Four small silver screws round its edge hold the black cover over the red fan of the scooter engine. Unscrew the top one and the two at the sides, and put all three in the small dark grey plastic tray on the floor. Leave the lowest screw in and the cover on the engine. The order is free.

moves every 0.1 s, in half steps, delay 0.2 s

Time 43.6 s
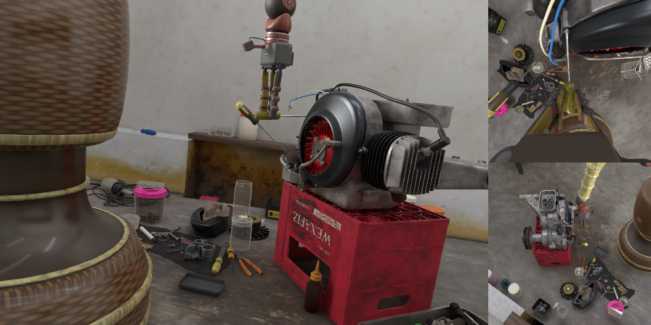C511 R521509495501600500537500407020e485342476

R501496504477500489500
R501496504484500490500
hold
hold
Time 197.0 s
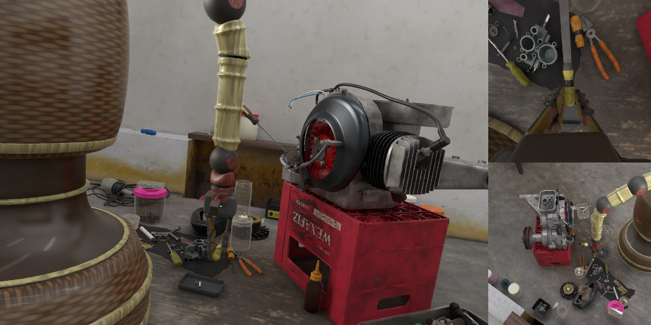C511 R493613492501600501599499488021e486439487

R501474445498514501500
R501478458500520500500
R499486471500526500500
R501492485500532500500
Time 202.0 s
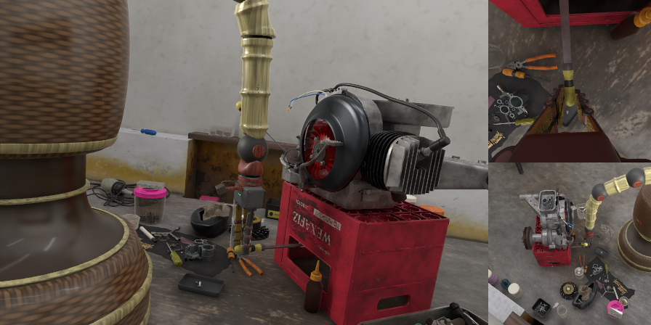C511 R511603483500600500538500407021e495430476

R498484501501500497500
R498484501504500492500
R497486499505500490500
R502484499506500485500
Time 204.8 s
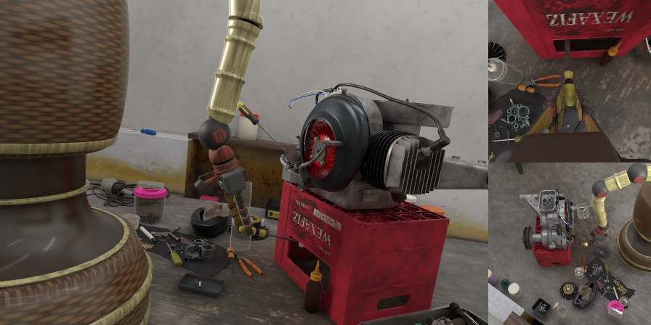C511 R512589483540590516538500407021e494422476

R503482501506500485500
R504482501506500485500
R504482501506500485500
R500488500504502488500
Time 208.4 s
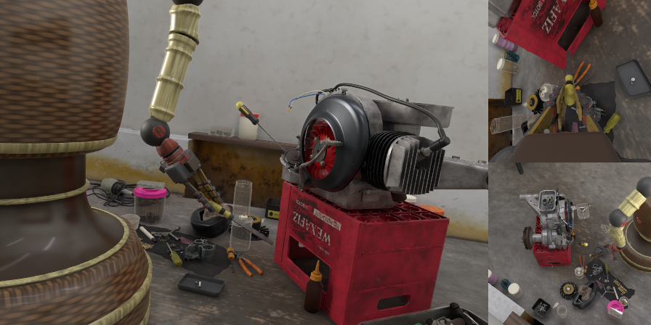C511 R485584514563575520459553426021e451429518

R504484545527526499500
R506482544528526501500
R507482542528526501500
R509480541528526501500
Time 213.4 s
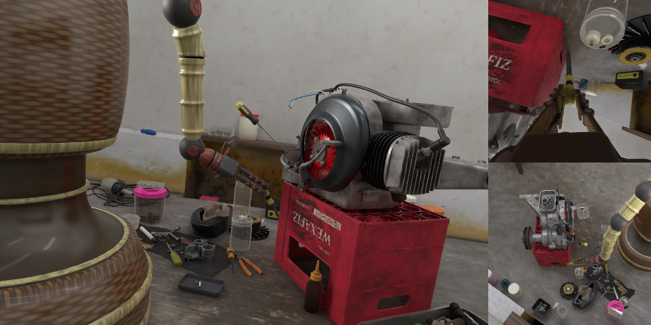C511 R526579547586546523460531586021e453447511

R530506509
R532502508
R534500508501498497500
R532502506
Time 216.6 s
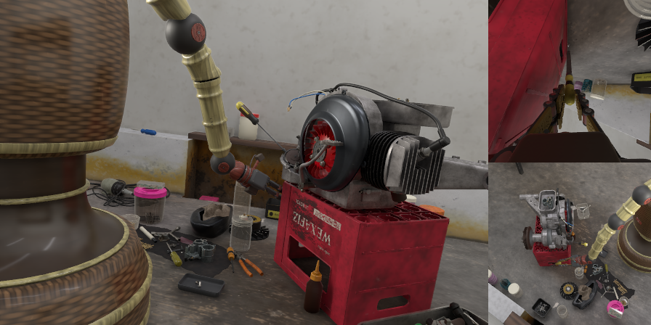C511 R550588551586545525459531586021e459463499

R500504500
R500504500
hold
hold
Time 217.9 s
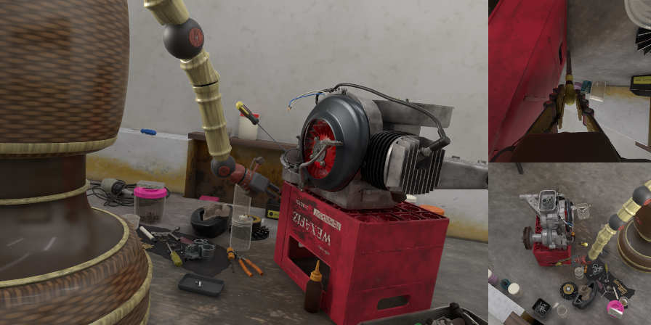C511 R550590551586545525458531586021e458465498

R483494493499500503500
R482494491
R483494493499500503500
R483494493
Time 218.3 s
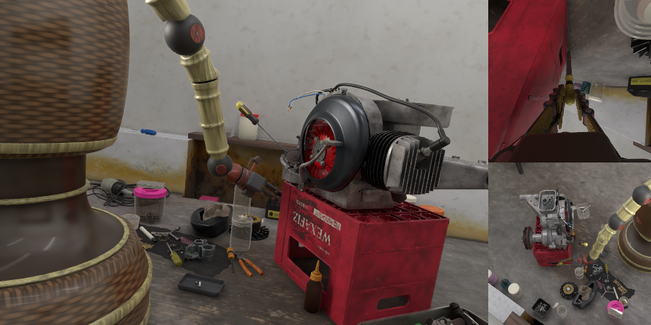C511 R546589549585547525458531585021e458461500

R483494493
R483494493499500503500
R481494494
R481494494498500501500
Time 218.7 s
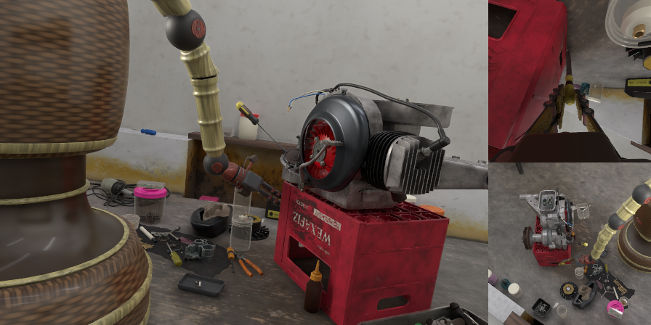C511 R542589548584548525457531585021e458458501

R481494494498500501500
R483494493499500503500
R483494493
R483494493498500501500
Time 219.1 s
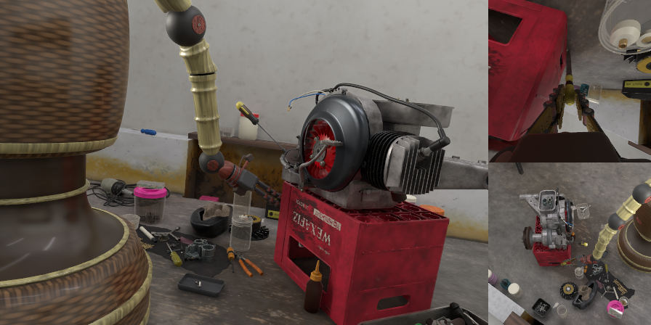C511 R539589547584549524457532584021e458456503

R483496493498502501500
R490496495
R497494499500500500500
R500494500
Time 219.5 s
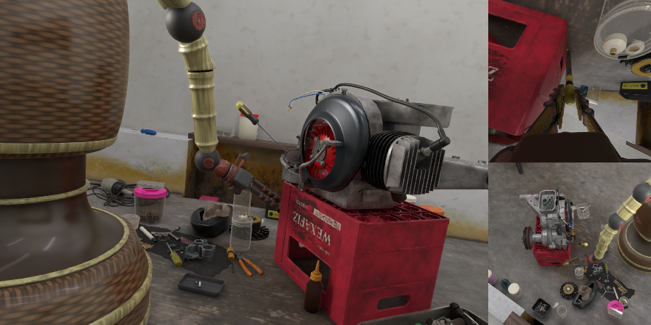C511 R535588545583550523457533584021e457453504

R500496500
hold
hold
R494494494501498502500
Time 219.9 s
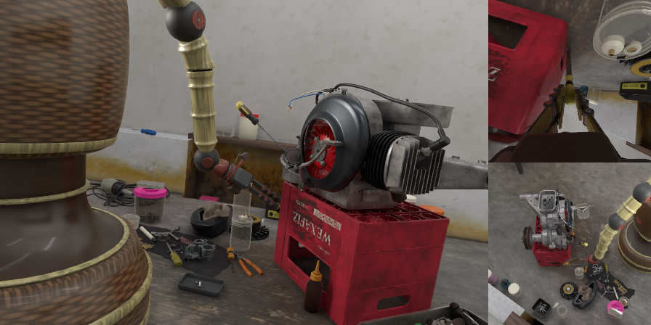C511 R535588545583550523457533584021e457453504

R486490490501498504500
R483490487501498504500
R485492486501498504500
R484494484501498504500
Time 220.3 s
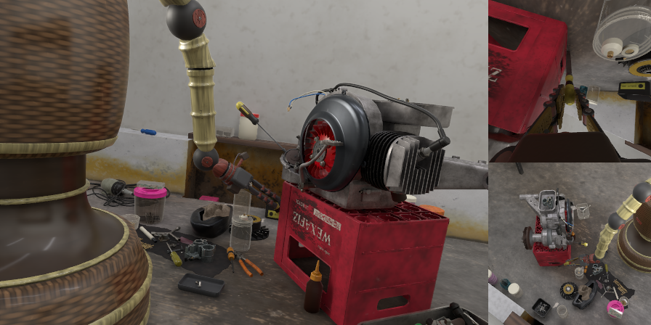C511 R533587544582552524455532584021e458450505

R484494484
R485492486499500503500
R484492484499498504500
R484492484499498504500
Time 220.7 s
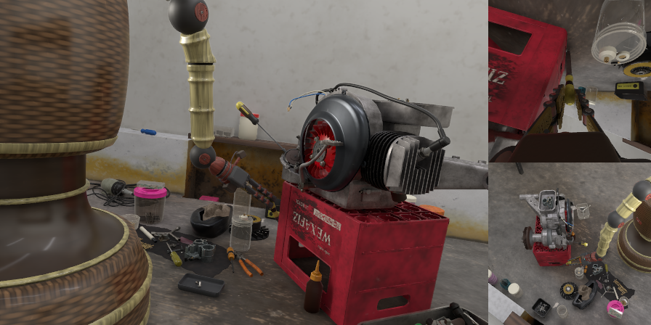C511 R529587541580553526453529583021e459447505

R482494485499498504500
R483494487
R485494486499500504500
R485494486499500504500
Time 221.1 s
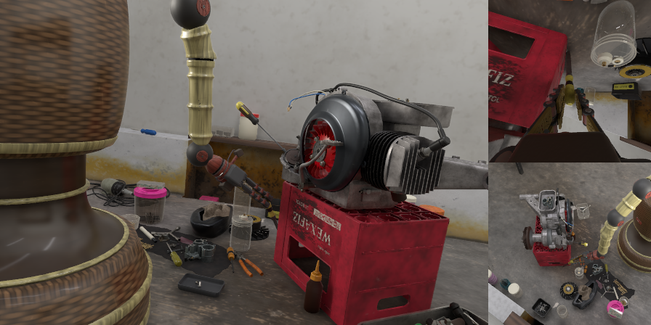C511 R526586538578556528450528582021e460443505

R485494486499498504500
R484494484
R484494484499498503500
R487492485499496504500
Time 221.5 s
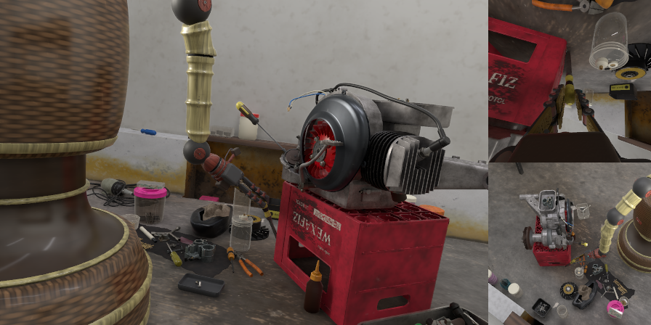C511 R522585536576558530448525582021e461441504

R487492485497496505500
Re492496482
Re486504483
R499496498
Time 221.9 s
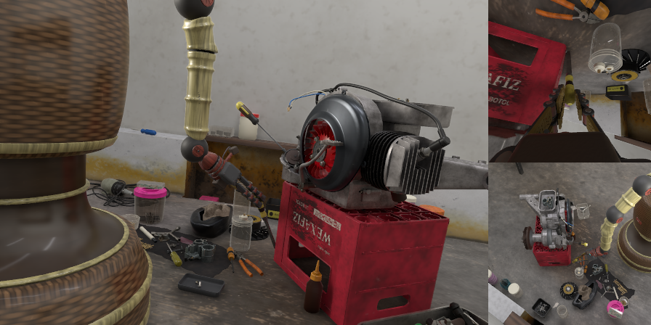C511 R519584533573561532445524580021e462438503

hold
hold
hold
R494496496
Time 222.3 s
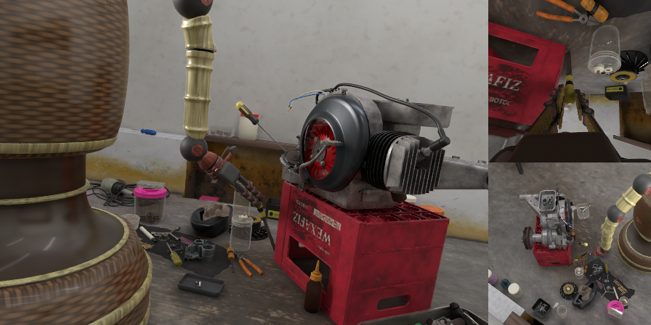C511 R519584533573560532445524580021e461438502

R487496492500500500500
R482496489
R482496489
R482496489
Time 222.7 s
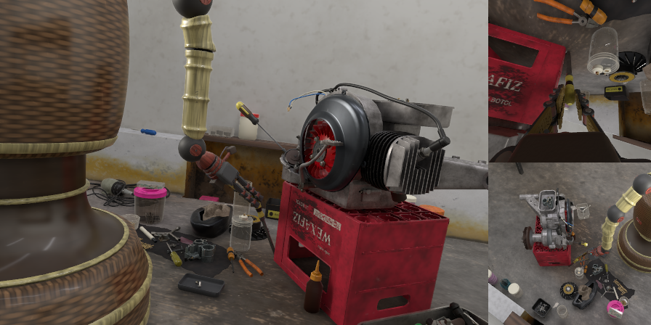C511 R517584531573561533445523580021e461438502

R484498489
R484496489
R484496489
R486496488
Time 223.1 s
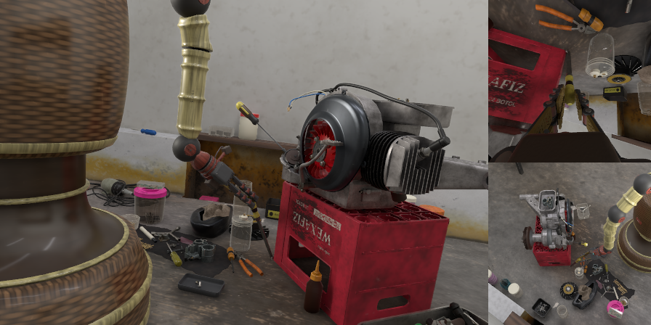C511 R513584529573561532445524580021e459438503

R486498490
R492496494
hold
R500496500
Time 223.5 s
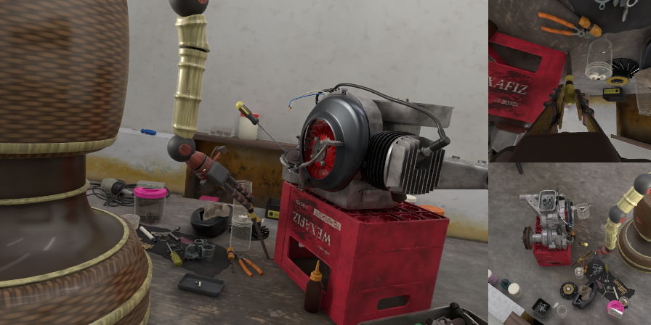C511 R510584527573561532445524580021e458437503

hold
hold
R509482497501494504500
R520468496501486508500
R534466500501482510500
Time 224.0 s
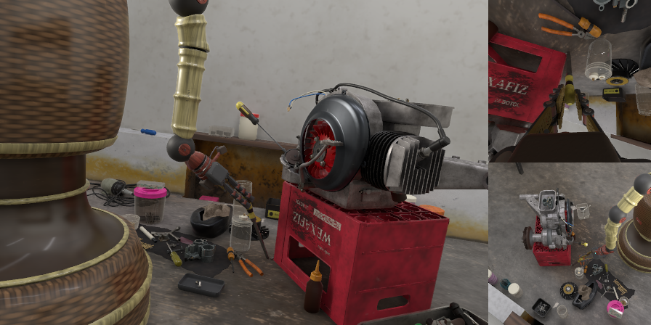C511 R510584527572561533444524580021e460436502

R542476501503482509500
R554484505505482509500
R556488505503484509500
R538492500502490506500
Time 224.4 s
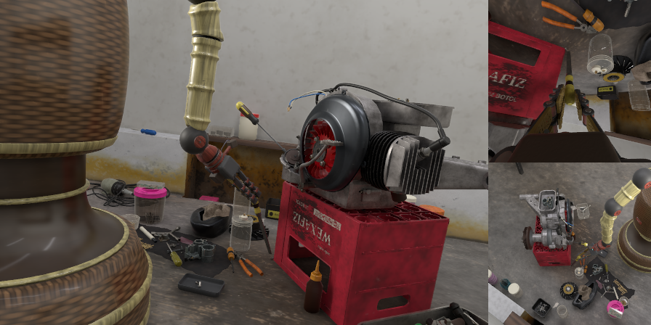C511 R518579528563565542433518572021e472429493

hold
R499496498
hold
hold
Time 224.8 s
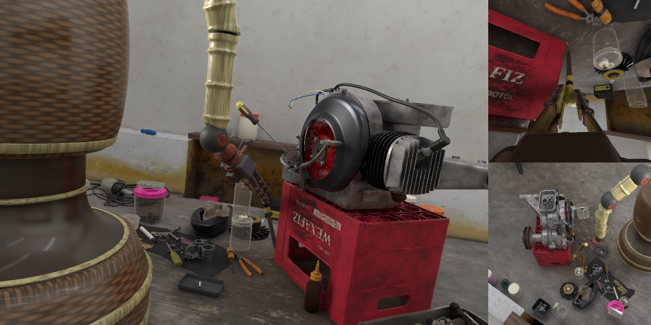C511 R524578528558567547428514568021e476427489

hold
R493502492503496497500
R486510482506494492500
R482514477509492489500
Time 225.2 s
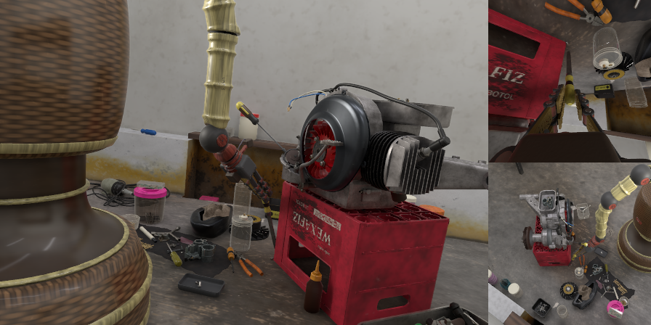C511 R524578528558566548428515568021e476428489

R484512478509492489500
R484514478507492489500
R485514480505494490500
R489514485504496494500
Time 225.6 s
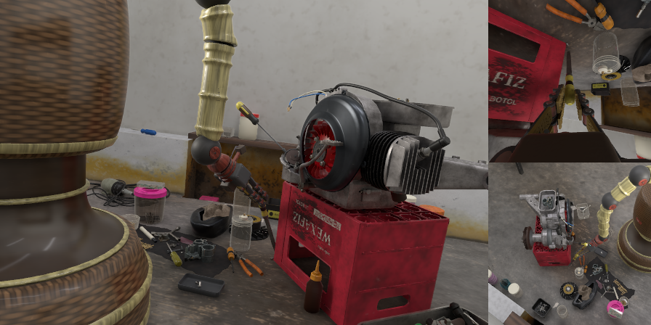C511 R521582523560558555425517564021e476437483

R495512491
R491506490
R486500488
R484496484
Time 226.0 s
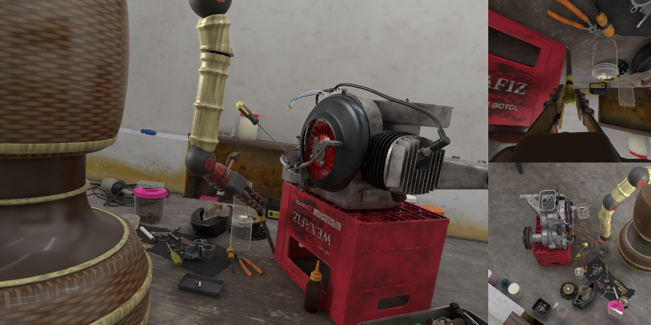C511 R518585520560556557425517563021e475442480

R487496485
R489496485
R488498483
R487498481
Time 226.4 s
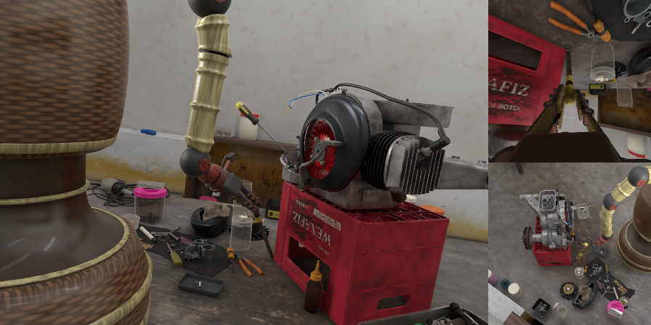C511 R516585517560556557425517563021e475442479

R489496480
R491496480
R492496482
R492498490
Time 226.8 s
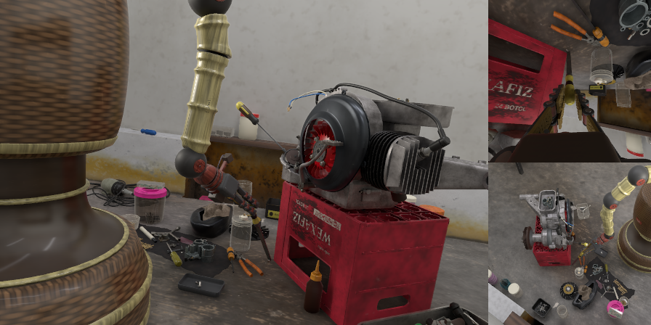C511 R513585513560556557425517563021e476442476

hold
hold
R499496498
hold
hold
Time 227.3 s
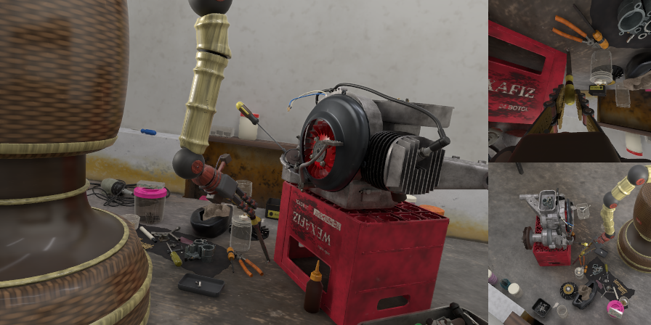C511 R512585512560556557425517563021e476442475

hold
R498496494499494498500
R496498489499490496500
R496498487499488496500
R498498488499486496500
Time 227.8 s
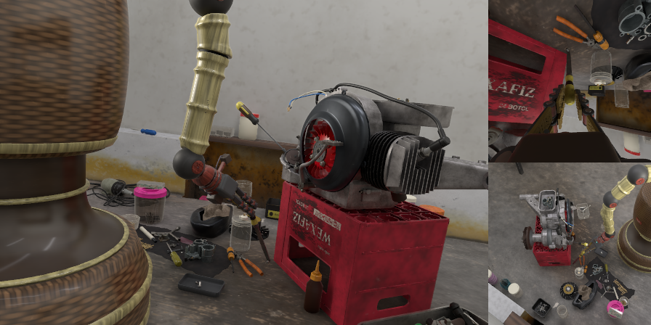C511 R512585511559556558423519561021e477442473

R500496487497486499500
R498496488497488499500
R500496487499488498500
R503498484499486498500
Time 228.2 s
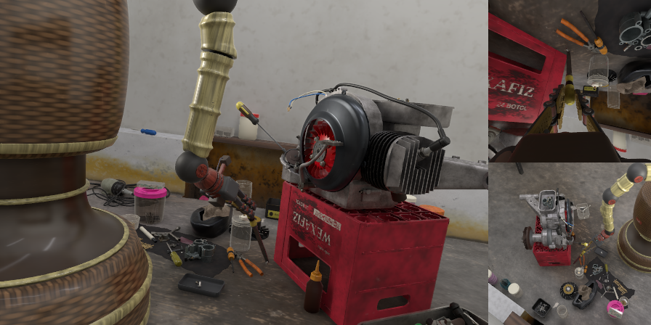C511 R512585508554556563417521552021e480442467

R505498484499486498500
R505496484499486498500
R503496484499486498500
R505496484499486498500
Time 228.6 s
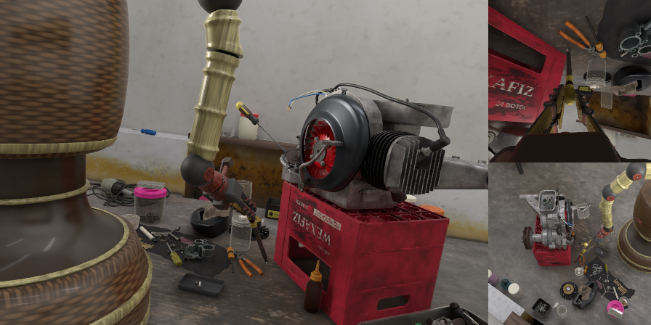C511 R512586505548555568413522544021e483443459

R505498484499486498500
R505498484499486498500
R505496484499486498500
R505496482499486498500
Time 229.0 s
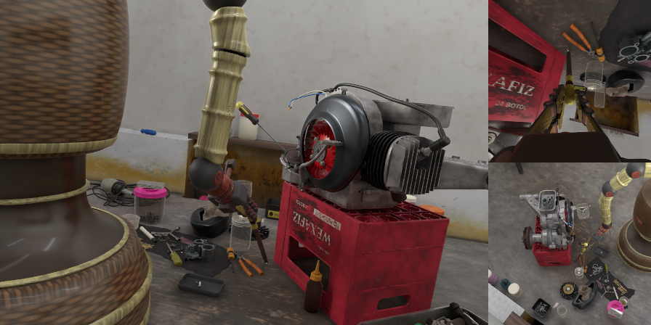C511 R514586502541555573409523534021e486443451

R505496484499486498500
R506496485499488498500
R505496490499492498500
hold
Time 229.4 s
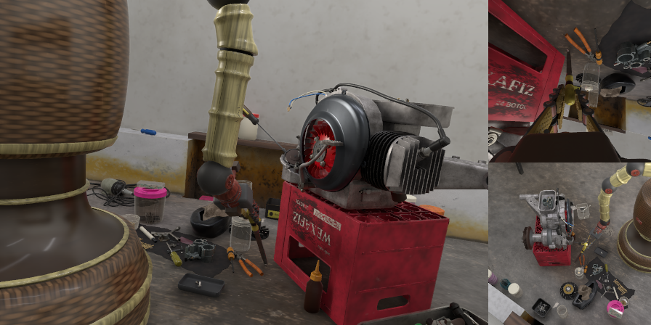C511 R515586498535555576406524526021e488443446

hold
hold
R498496501
hold
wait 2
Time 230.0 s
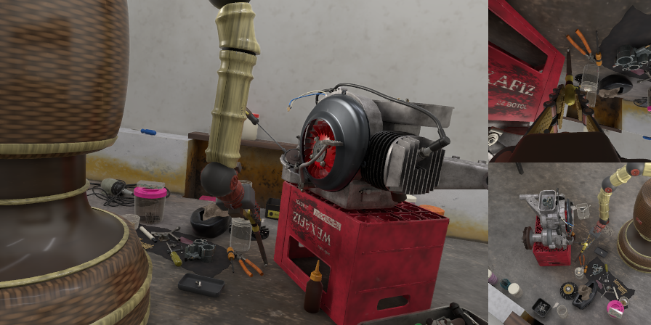C511 R515586498533555577406524523021e489443444

hold
R501496496499494498500
R501498489499488498500
R502498487499486498500
R502498487499486498500
R502498487499488496500
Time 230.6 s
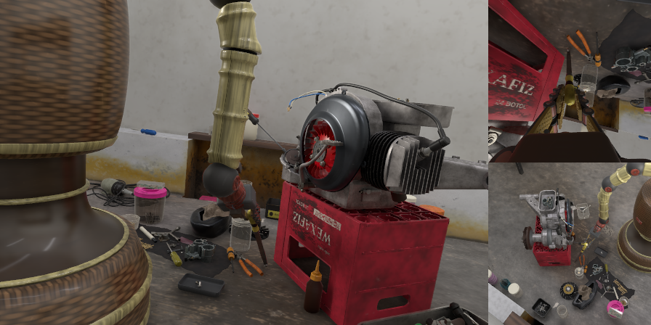C511 R515586496529555578405525518021e490444441

R505498484499488496500
R505496484499486496500
R505496484499486498500
R505498484499488498500
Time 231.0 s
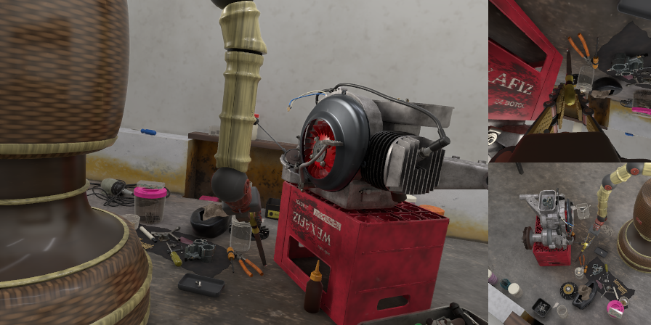C511 R516586493523554581404527508021e491444436

R506498481499490498500
R506498479499492496500
R506496479497492497500
R502496487
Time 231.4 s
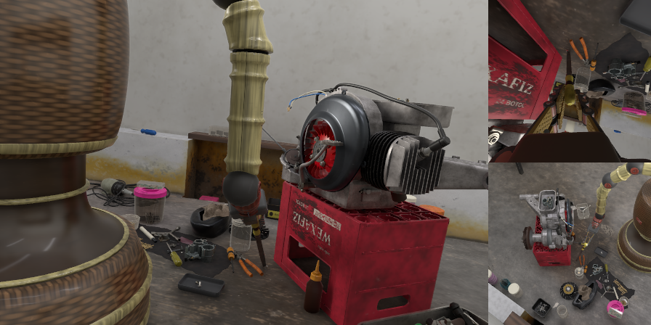C511 R517587489516554583404529500021e492445432

hold
R500498500500500500500
hold
hold
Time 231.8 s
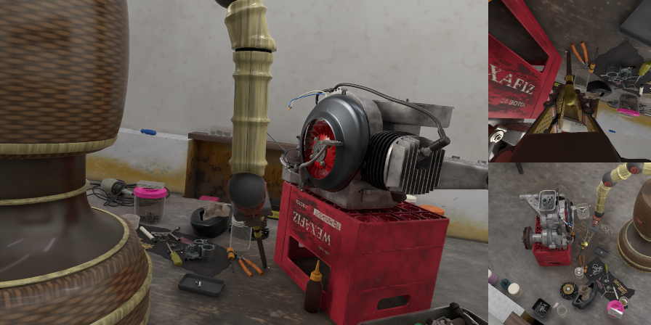C511 R518586487514555583405530497021e492445430

hold
R495494516499508503500
R493492530499514504500
R501492529500518506500
